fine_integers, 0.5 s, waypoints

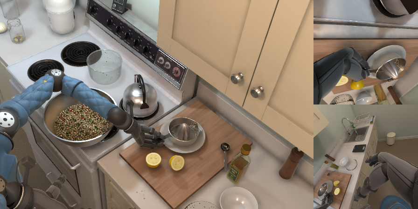R 386 -55 419, 36 70 -62, 68 -65 -33, 96, tips 17 -13 122, 29 106 124, 6 107 125, -18 107 121. L 611 434 66, 99 -5 -10, 10 -1 100, 0, tips 16 -40 123, 24 -53 124, 6 -54 124, -13 -49 121. Camera 569 -510 1272, 1 68 -73, 100 5 6
38628,-5463,41918,-22556,-7655,-8360,9600,1683,-1268,12194,2906,10594,12350,560,10698,12462,-1797,10677,12109,61086,43440,6644,13103,12374,11264,0,1627,-3983,12260,2405,-5338,12448,560,-5389,12370,-1277,-4937,12127

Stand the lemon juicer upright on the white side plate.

38591,-5509,41922,-22551,-7651,-8362,9600,1682,-1267,12195,2905,10594,12350,560,10697,12462,-1797,10676,12109,61176,43428,6671,13780,13040,10759,0,1627,-3925,12213,2409,-5524,12447,560,-5566,12383,-1320,-5011,12124
